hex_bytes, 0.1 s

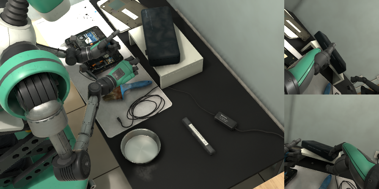R -125 1266 1111, 27 67 69, 73 -61 30, 32, tips 15 23 125, 24 70 125, 6 70 125, -10 40 66, -21 39 59. L -159 1281 1213, 89 -4 -46, -46 1 -89, 0, tips 67 -95 80, 23 -42 60, 5 -41 60, -12 -35 48, -29 -43 57. Camera 1412, -5 79 61, 100 6 0

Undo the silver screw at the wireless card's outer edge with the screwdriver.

801800800800800800ABB80080080080080080080080080080080080080080080080283A7F67128087FCFFF800800800800800800800800800800800800800800800
